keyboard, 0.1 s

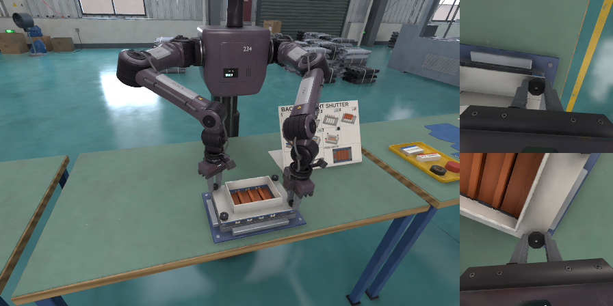R -39 578 672, 0 100 0, -71 0 -71, 26. L 234 578 594, 0 100 0, 32 0 -95, 26. Base. Camera 1449, 2 54 84, 100 -3 0

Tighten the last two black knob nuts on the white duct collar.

R> e12 x26 L> e12 x26
